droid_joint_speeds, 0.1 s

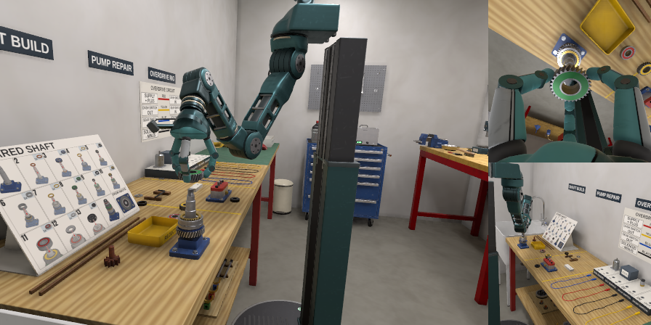R joints -49 32 109 24 -105 156, 352 374 207, 0 0 -100, -7 -100 0, 57, tips 0 -36 151, 33 19 152, -32 19 152. Torso joints 748. Base. Camera 209 1095 381, 1 -98 -19, -100 -2 4

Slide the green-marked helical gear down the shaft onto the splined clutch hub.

[-0.02, 0.01, -0.05, -0.02, 0.03, 0.00, 0.71, 0.000, 0.000, 0.000, 0.000, 0.000, 0.000, 0.000, 0.000, 0.000, 0.000, 0.000, 0.000, 0.00]
